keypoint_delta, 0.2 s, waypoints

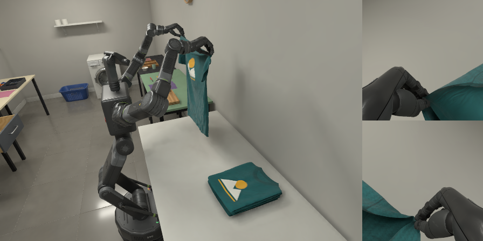R 133 266 1178, 67 67 31, 61 -74 28, 0, tips 16 37 125, 21 50 126, 8 49 126, -11 42 119, -28 49 109. L -8 241 1643, 74 67 6, -67 74 -6, 0, tips 15 -41 125, 22 -51 126, 4 -49 126, -12 -47 122, -28 -49 109. Base. Camera 1817, -4 50 87, 100 7 0

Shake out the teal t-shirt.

R513504504498503499503496501t504542477i497477488m497489494r500500500l500500500 L513504504500498500500498500t505460477i497524488m501512493l500499500 B500500500
